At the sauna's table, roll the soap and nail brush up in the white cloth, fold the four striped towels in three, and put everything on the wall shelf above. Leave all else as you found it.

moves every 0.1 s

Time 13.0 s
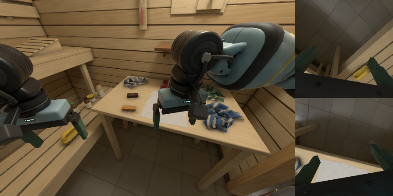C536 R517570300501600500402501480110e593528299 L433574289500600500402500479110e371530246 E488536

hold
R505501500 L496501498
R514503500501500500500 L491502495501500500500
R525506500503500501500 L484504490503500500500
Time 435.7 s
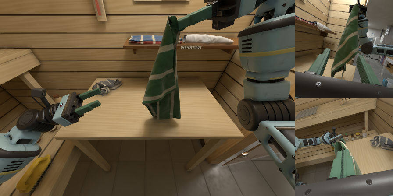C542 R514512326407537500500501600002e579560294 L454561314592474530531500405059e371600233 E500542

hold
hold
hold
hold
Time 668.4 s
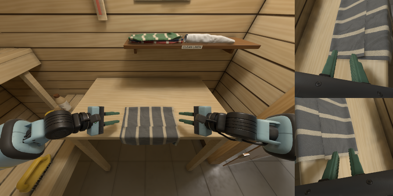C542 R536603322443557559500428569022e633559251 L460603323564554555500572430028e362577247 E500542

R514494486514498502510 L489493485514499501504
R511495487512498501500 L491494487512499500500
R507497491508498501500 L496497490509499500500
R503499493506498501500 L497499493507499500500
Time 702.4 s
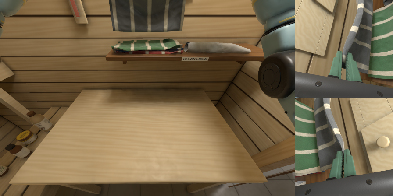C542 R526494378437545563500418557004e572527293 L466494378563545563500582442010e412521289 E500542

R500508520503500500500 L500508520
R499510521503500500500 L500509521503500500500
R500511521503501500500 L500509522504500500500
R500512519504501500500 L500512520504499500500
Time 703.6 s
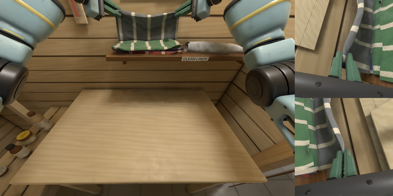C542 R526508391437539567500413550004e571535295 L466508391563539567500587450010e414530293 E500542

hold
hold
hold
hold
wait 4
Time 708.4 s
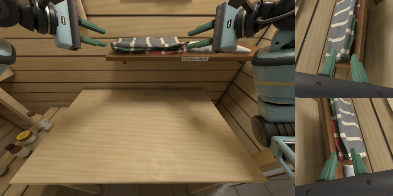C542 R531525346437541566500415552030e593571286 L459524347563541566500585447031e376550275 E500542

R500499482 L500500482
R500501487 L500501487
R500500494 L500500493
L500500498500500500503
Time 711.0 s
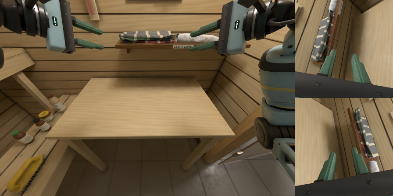C542 R531525340437541566500415553033e594572285 L459524341563541566500585447034e374550272 E500542

hold
hold
hold
R500502501500500500508 L500502501500500500507
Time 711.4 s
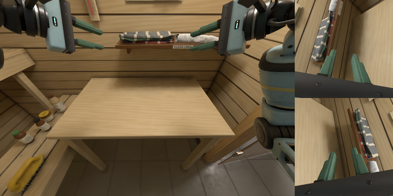C542 R531525340437541566500415553033e594572285 L459524341563541566500585448034e374550272 E500542

R500508500 L499508500
R501516500500500500522 L498516500500500500520
R502525500 L497526500
R503533500500500500517 L496533500500500500517
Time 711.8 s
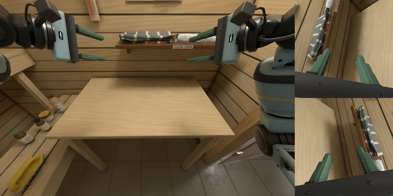C542 R531533340437541566500415553063e596577283 L458532341563541566500585448063e372554270 E500542

R503537501 L495536500
R502537501500500500517e504529482 L495537500500500500517
R502537500e503528481 L495537500
R502537500500500499516e504526480 L495537501500500500517
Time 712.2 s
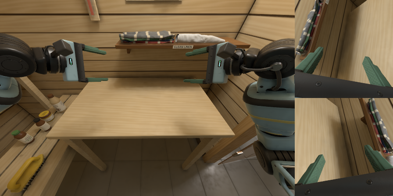C542 R532549340436540566500415552094e598589275 L455548341563541566500585448094e368562264 E500542

R503537500e505524478 L496537501
R503536500500500500509e504523478 L496536500500500500509
R502530500 L496529500
R501521500 L497521500
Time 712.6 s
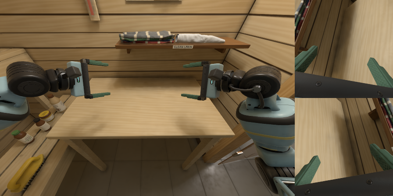C542 R533563340436540566500415552110e600599266 L454562341563540566500585448110e365567258 E500542

R501511500 L499511500
hold
R500500500
hold
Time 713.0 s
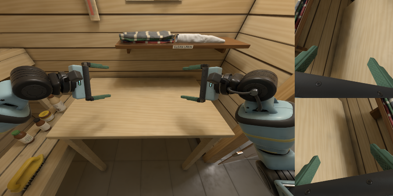C542 R533565340436540566500415552110e600600264 L454564341563541566500585448110e365568257 E500542

hold
hold
hold
hold
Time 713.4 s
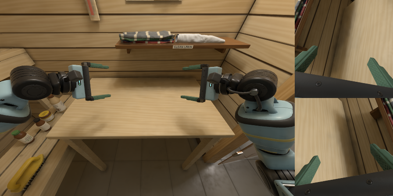C542 R533565340436540566500415552110e600600264 L454564341563541566500585448110e365568257 E500542

hold
hold
hold
hold
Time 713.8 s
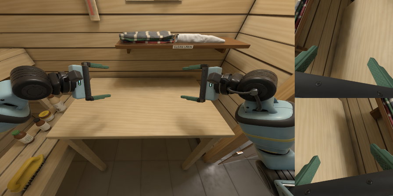C542 R533565340436540566500415552110e600600264 L454564341563541566500585448110e365568257 E500542

done
